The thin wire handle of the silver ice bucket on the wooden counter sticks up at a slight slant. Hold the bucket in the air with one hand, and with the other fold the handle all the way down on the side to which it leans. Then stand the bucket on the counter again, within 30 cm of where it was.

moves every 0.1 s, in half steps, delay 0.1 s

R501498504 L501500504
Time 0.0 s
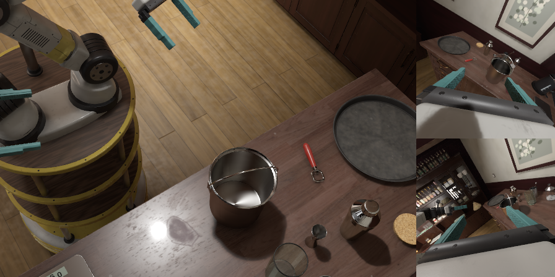C558 R419711393592519533526531409110e334684455 L498728476568551448446486417110e376699469

R505502502 L505502502
R513506502499498503491 L512504498500500500492
R528512501 L526508491501502502500
R545520497498496505479 L543514485501504504489
R564530495499494509500 L560522479501504504500
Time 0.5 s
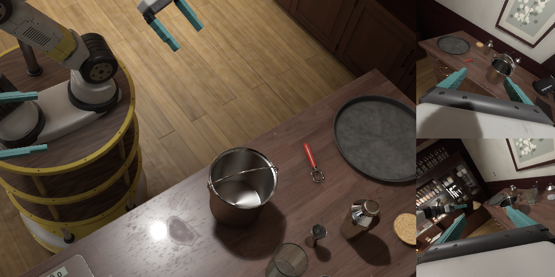C558 R425714393591521535527530409104e337683452 L504730474567552447445486417093e380696471

R578538494498492511473 L572528471501504504489
R588542492498492511500 L579532464501504504500e570462524
R592542491497492510488 L581534459502504506489e577462526
R592544491497492510500 L577538454500506506500e580466529
R590544492498492511488 L573540449500506506489
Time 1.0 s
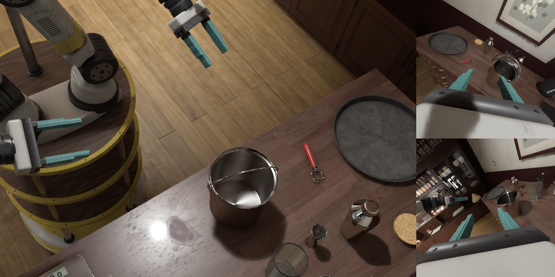C558 R446724390586530541531532410065e349682441 L523738464562557446443485419071e395687477

R590544492498494511500 L569540444502504506500
R592544489496494512489 L566540439501506504491
R592544489496492512500 L560542435501506504500
R592544489498492511492 L555542432502506506496
R590544490497492510500 L547544429502506506500
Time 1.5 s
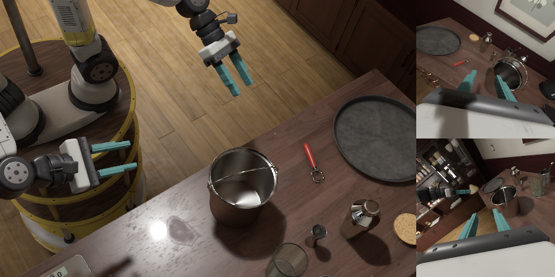C558 R472737387578541547535533412034e370684427 L541750447555561443439483423047e418681487

R590542490497492510497 L541546424502506506500
R589542488498494511500 L534546422502504506500
R590544490498494511500 L530544422502504506500
R588542491497492510500 L522538431501506504500
R585542489497492510500 L516530442501504504500
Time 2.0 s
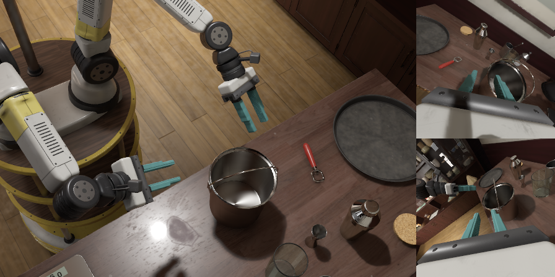C558 R497749384569550552538535415031e393693416 L552763426548566442436481426047e443681499

R575536491497494510500 L508520457501502502500
R561528492498496507500 L503512471500502500500
R542520494499496504500 L500506487
R527514497499498503500e537532489
R512506498e522518497
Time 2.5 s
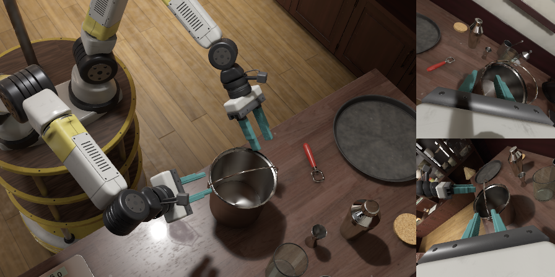C558 R515758381562556555540537416031e412707408 L554768417546567441435481427047e458685504

R503500501
hold
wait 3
R494496500 L493496505
L491496505
R494496500
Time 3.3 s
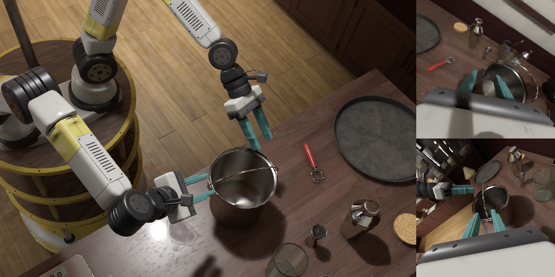C558 R516758381562556554540536416031e414709408 L554767418546567441435481427047e457685504

hold
hold
R502504506 L497504499
R508510512500500500495 L500512494500502500500
R516520522 L504526488
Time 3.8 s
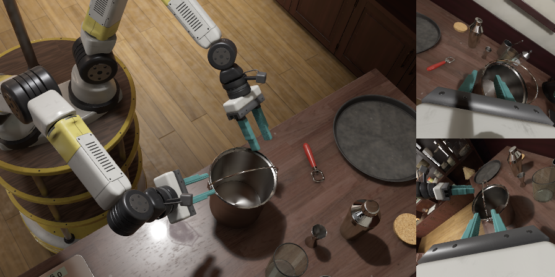C558 R517760382562556554540536416031e414709409 L554769417546567441434481427047e459685505

R523528528497502499489 L507536485500502500497
R528530531 L508542480
R527526529500500500488 L510542480500502500495
R523526524500500500500 L509540482
R521520522 L509536484
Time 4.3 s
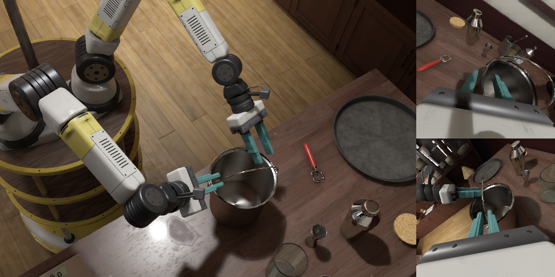C558 R524768389563557553540536415013e418710411 L558780411544567440433480428042e471690504

R514512516 L508532487
R507508508 L508528487500500500497
L506520492
R497498503500500500503 L501510496
L498502501
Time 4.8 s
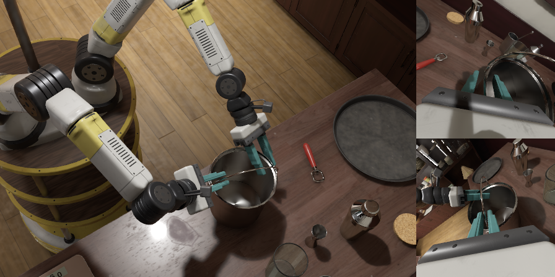C558 R527770391563557553539536415013e419711412 L560787408544567440433480428039e477694502

R496498501
R496498499500500500495 L498498501
L498498501500500500461
R498498501
hold
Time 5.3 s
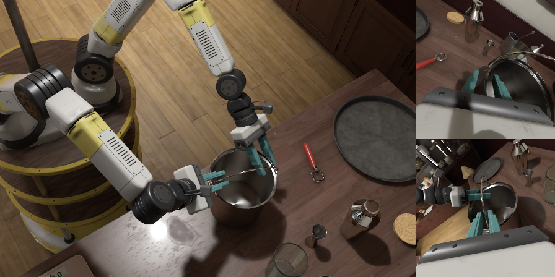C558 R527770391563557553539536415011e419711412 L560788408544567441433480428039e478694502

hold
hold
hold
hold
hold
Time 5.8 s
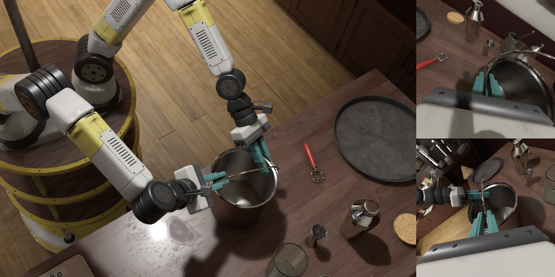C558 R527770391563557553539536415011e420711412 L560787408545567441433481428013e478694501

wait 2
R496494501 L496494501
R496490501 L496488499
R494480502500502500500 L497478499496502501500
R495470504500506500500 L499468498496504501500
R494458506499508498500 L501456497496508501500
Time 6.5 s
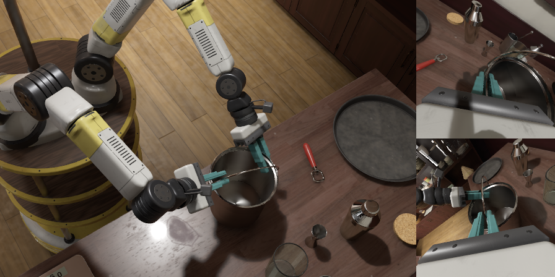C558 R527768391563557553539536415011e419710413 L560786408544567440433480429012e477693502

R494450506500510500500 L500444494496510501500
R494446506500514500500 L499440492498512501500
R494446508500514500500 L501442491498514501500
R494452508500512500500 L501450491498512501500
R496460506500510500500 L500460494498510501500
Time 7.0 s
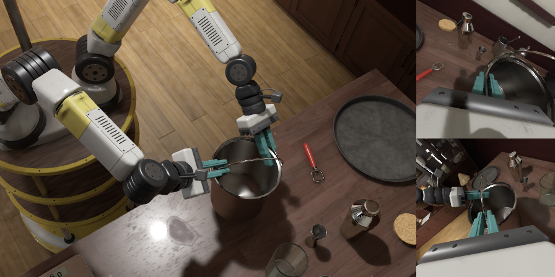C558 R526754393569557545529536411011e412701420 L561771406536567435425479437012e474692503

R495472504500508500500 L498470494498506501500
R494482502 L499480498498504501500
R496490501499502498500 L497490499
hold
hold
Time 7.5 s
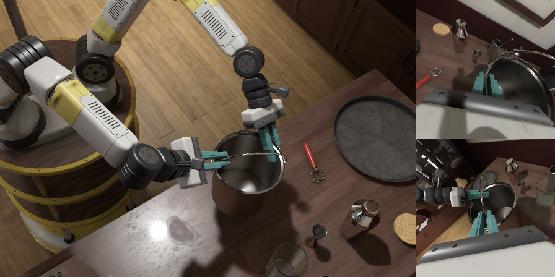C558 R526748394571557541524535410011e410699422 L562766405533567433422480441012e474692503

hold
hold
L496494501497500503500
hold
L496496501
hold
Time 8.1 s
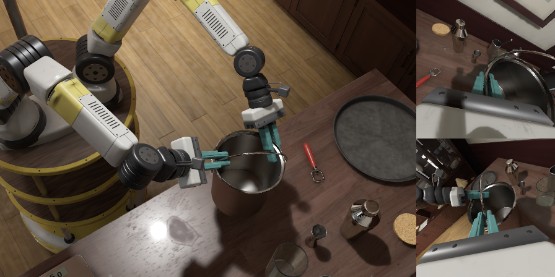C558 R526749394571557541524535410011e410699422 L562766404533566433422478441012e475692504

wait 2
R497494497505500502500
R497492491510500505500
R496490482517502507500
R495490479526502508500
R494494477530504508500e527538463
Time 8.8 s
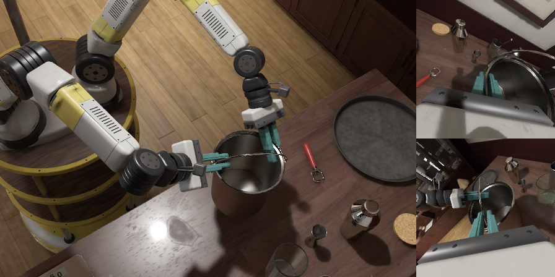C558 R526747391569555546522545414011e413703416 L562766404533566433422478441012e475692504

R492500477532506508500
R493504481532506506500 L496496501
R493506481532504506500
R493508481532504508500
R493510481532506508500
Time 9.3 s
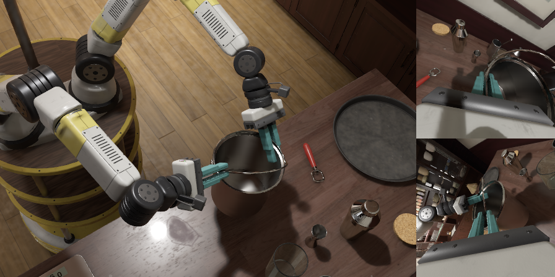C558 R525748386568546557515568428011e416710409 L562766404533566433422478441012e475692504

R495512487532506508500
R496514489532504508500
R499516490532504508500
R497516491532504508500
R495516493532504508500
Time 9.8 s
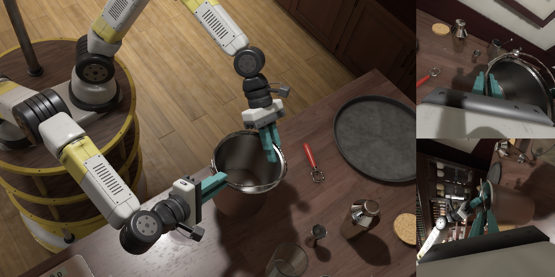C558 R525752381567532566505588452011e419719400 L562766404533566433422478441012e475692504

R495520493531502510500
R496520495528502514500
R497522497527504518500
R497520499526504519500
R496520501521502518500
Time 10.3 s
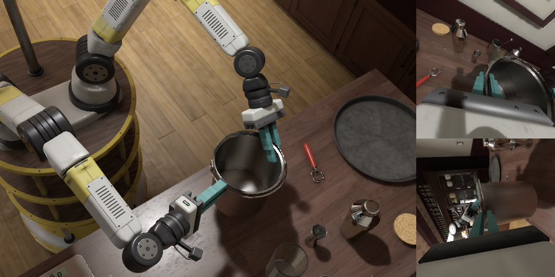C558 R525758379567521572492597479011e420727394 L562766404533566433422478441012e475692504

R496514501516500516500
R496508501510500511500
hold
hold
R492498496
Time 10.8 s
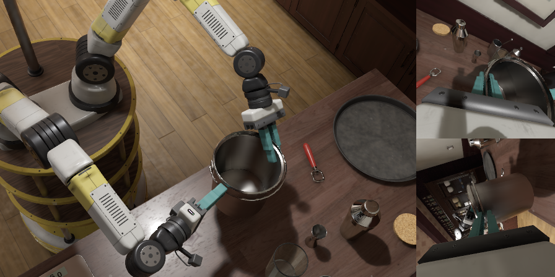C558 R525761379565519574480598492011e422731393 L562766404533567433422479441012e474692503

R488498491497500499504
R480492486496500495500 L496500501
R473484482493498492520 L496506501e514508504
R463472479490496489500 L494520502e518510504
R456464477487496486517 L494536502500500500500e522514503
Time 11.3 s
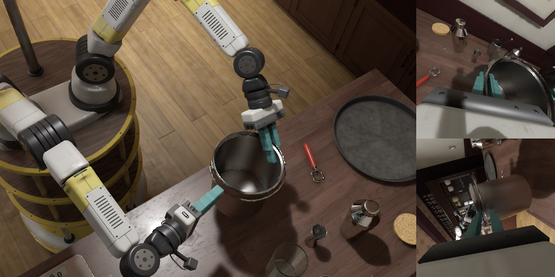C558 R522760376565519573484598489031e420730391 L562767404533566433422479441012e475692504

R454458478486496484500 L494552500502500499500e530518500
R456458484486496484506 L494558500502500499500e534520499
R466468488490496489500 L492556501e532520500
R478480493494496494500 L494548502e530520500
R489492498497498497500 L496534501501500502500e525518500
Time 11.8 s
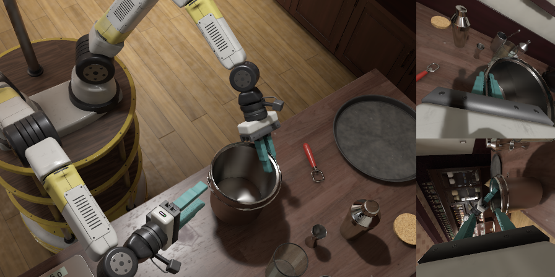C558 R512750371565519573497597477055e413725390 L561781404534567434422481440012e481696505

R494496500499500498500 L496520501
L494508502
L494502502
hold
L497498503
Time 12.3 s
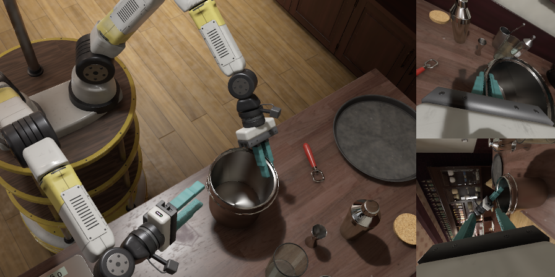C558 R511749370565520574499597476055e413725390 L561787404534568435422481440012e484698505

hold
hold
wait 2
R497500503
hold
hold
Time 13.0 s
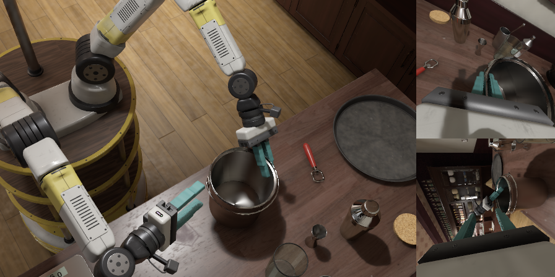C558 R511749370565519574499597476055e413725390 L561787404534567435422481440012e484698505

hold
L496500499500500500527
hold
L496500501
hold
hold
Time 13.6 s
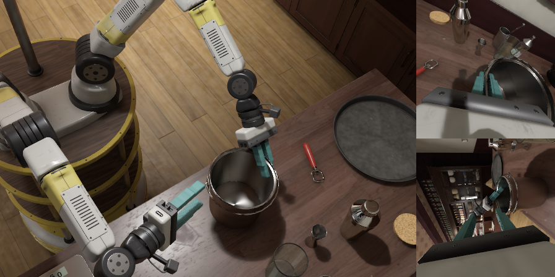C558 R511749370565519574499597476055e413725390 L561788404534567435422482440016e484698505

L498498501500500500500
hold
hold
L495494504
L494488508
L492476513500500500504
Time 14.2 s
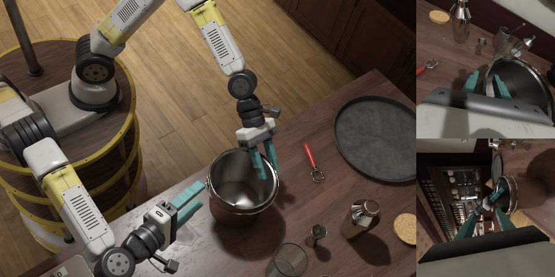C558 R511749370565519574499597476055e413725390 L561787405534567435422482440039e484698506

L488462519
L483450525500500500509
L480440528
L481430532500502500513
L480422534
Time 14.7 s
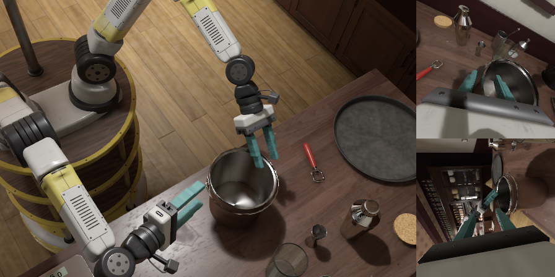C558 R511749370565519574499597476055e413725390 L558777410534568435422481440048e475693508

L478420535500500500519
L478422535
L483436529500500500507
L486458522
L491476512
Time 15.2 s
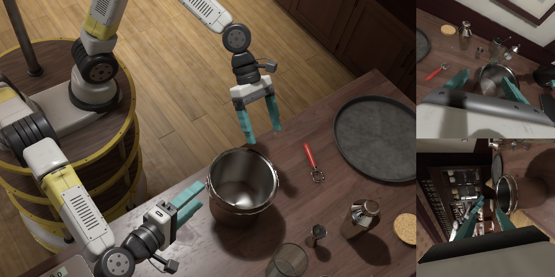C558 R511749370565519574499597476055e413725390 L554757418534568435422482440088e457685506

L496490506
hold
hold
hold
hold
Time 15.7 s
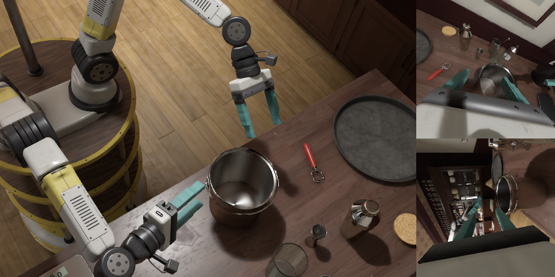C558 R511749370565519574499597476055e413725390 L553754420534568435422481440088e455684505

hold
hold
hold
hold
hold
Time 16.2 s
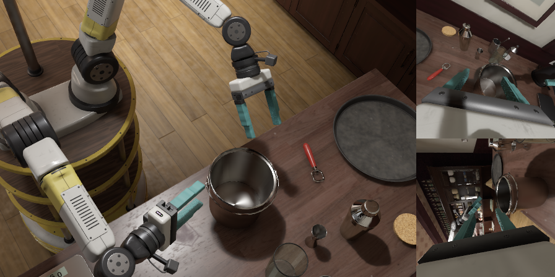C558 R511749370565519574499597476055e413725390 L553754420534568435422482440088e455684505

done
